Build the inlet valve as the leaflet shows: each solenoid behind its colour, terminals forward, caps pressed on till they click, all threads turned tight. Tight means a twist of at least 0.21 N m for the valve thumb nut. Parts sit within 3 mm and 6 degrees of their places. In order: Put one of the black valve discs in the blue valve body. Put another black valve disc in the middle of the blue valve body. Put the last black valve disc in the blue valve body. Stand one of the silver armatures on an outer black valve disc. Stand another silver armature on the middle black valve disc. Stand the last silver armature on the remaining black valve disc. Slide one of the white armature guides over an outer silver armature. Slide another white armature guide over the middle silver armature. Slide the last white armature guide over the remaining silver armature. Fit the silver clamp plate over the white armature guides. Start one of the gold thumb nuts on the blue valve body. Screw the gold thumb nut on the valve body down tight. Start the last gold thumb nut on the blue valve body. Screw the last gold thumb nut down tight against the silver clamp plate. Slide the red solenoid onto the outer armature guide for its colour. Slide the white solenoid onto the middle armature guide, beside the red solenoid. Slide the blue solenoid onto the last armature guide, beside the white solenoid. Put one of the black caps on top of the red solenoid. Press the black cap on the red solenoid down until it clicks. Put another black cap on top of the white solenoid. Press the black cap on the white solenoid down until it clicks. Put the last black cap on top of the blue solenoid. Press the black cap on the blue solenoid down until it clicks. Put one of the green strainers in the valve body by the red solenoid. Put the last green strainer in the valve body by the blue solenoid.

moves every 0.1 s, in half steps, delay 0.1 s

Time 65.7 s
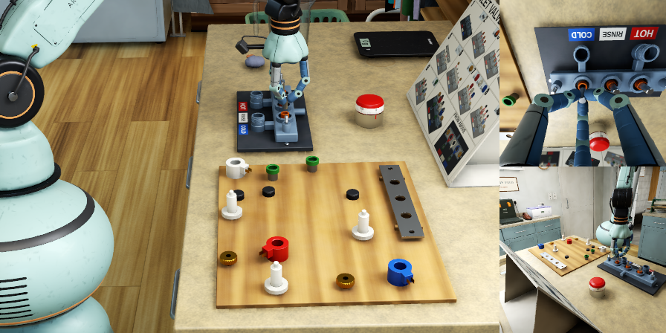C530 R519691647500600500550500587007t500488646i510506646m491505646e454584609

R500522500
R500518500
R500514500
hold
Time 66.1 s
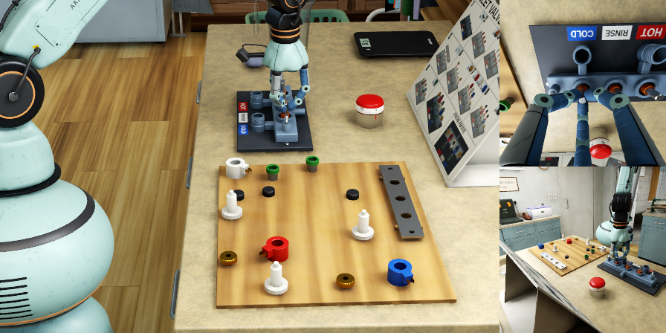C530 R519695647500600500550500587007t500488646i510506646m491505646e455586610

R500502500
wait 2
Rt500505498i494496497m506496497
R500502500500498500500t500500501i499500500m501500500
Rt500498500i502501500m498501500
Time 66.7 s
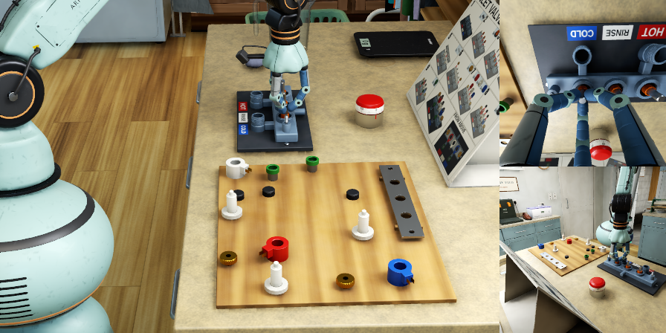C530 R519695647500600500549500587007t500488646i510506646m490506646e455586610

Rt500496500i504502500m496502500
Rt500489500i510506500m490506500
R500496500500502500500t500483500i515509500m484509500
R500484500t500488500i512507500m488507500
